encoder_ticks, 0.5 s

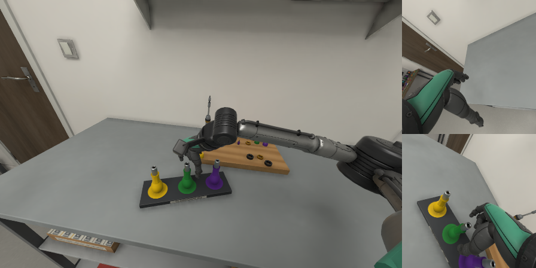R joints 88 61 -74 129 62 -73 50, 470 -125 115, 2 1 -100, 94 33 2, 52, tips 15 2 124, 15 94 125, 6 43 74, -10 40 66, -22 39 60. L joints 86 66 -39 106 74 -98 30, 507 329 287, 0 0 -100, -100 0 0, 96, tips 15 12 123, 21 -106 124, 4 -106 125, -13 -107 122, -28 -104 102. Torso joints 226. Base. Head -20 23. Camera 153 -32 437, 80 -32 -51, -35 -94 5
3046,2740,1211,3510,2750,1219,2612,52,15,2,124,15,94,125,6,43,74,-10,40,66,-22,39,60,3021,2801,1606,3249,2885,929,2386,96,15,12,123,21,-106,124,4,-106,125,-13,-107,122,-28,-104,102,226,0,0,2048,1815,2310

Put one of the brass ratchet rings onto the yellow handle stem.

3023,2952,1278,3495,2954,1320,2350,29,15,18,109,16,77,112,7,43,73,-10,40,65,-21,39,59,3021,2801,1606,3249,2885,930,2385,96,15,12,123,21,-106,124,4,-106,125,-13,-107,122,-28,-104,102,226,0,0,2048,1816,2310
